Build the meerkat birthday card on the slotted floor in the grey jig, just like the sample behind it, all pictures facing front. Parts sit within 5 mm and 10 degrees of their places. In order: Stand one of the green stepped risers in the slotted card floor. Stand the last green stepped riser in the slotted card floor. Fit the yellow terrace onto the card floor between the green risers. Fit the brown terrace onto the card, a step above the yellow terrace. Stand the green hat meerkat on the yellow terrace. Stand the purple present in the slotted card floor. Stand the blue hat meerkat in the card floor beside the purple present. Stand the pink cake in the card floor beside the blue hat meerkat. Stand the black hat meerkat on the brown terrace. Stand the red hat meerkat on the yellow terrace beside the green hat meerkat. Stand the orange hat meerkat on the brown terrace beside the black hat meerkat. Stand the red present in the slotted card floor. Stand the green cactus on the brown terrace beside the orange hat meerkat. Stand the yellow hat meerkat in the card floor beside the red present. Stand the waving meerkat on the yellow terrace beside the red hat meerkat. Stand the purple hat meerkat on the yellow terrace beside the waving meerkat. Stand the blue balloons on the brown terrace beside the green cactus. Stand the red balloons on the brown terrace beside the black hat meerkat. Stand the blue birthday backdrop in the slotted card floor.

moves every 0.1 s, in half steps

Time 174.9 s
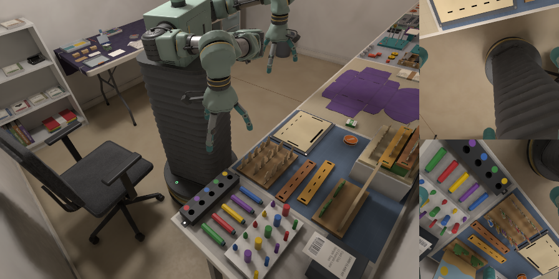C543 R502619386500600500546500589142t500418647i571541647m429541647e527582448 L561618486500600500454500411142t500582647i571459647m429459647e578569554

R497496504 L497498504
B502499497
B506495488
R500498500 L500498500 B511490475
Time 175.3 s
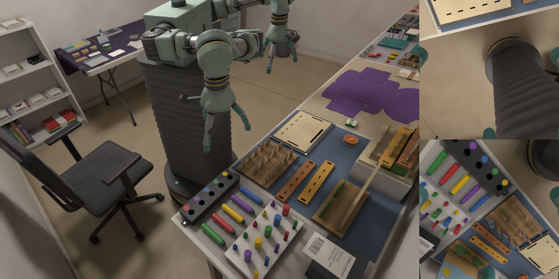C543 R499618385500600500548500588142t500418647i571541647m429541647e526582446 L560618484500600500452500412142t500582647i571459647m429459647e579570551

B517485462
B523480450
B527476440
B531472432
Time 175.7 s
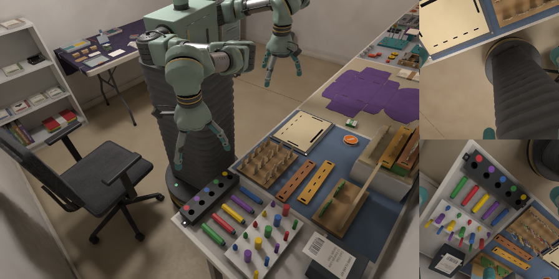C543 R481619367500600500561500580142t500418647i571541647m429541647e517582427 L556618456500600500439500420142t500582647i571459647m429459647e584570524

B533469426
B535467422
B535467420
L493496503 B535467419
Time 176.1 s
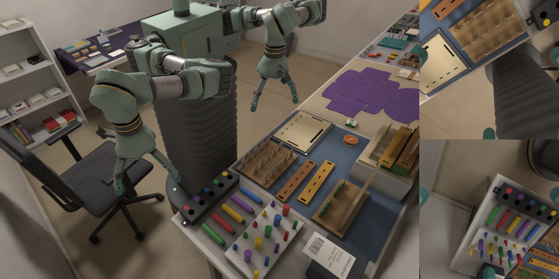C543 R448619348500600500577500564142t500418647i571541647m429541647e498582398 L541618417500600500423500436142t500582647i571459647m429459647e584569478

B534468421
B533469426
B530472433
B526476442
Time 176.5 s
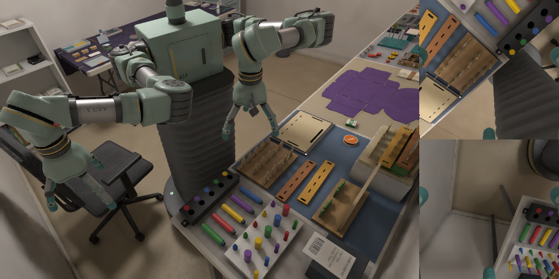C543 R414619337500600500588500547142t500418647i571541647m429541647e472581375 L519618385500600501412500453142t500582647i571459647m429459647e574569435

B522481452
B517486463
B511491475
B505495488
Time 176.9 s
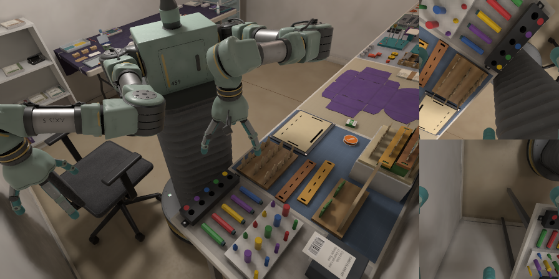C543 R398619334500600500593500538142t500418647i571541647m429541647e458581366 L507618373500600500407500462142t500582647i571459647m429459647e565569414

hold
hold
hold
hold
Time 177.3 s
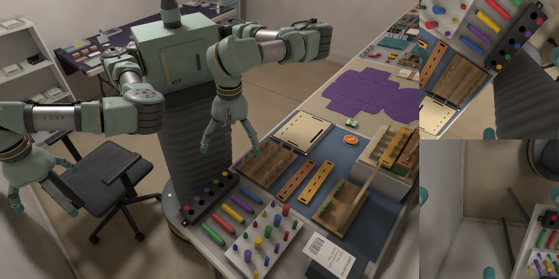C543 R398619335500600500593500538142t500418647i571541647m429541647e457581365 L508618374500600500407500462142t500582647i571459647m429459647e564569413

hold
R500498500 L502492500500502500500t500493500i494503500m506503500
L508486503500504500500t500488500i489506500m511506500
L513480506500506500500t500489500i490506500m510506500
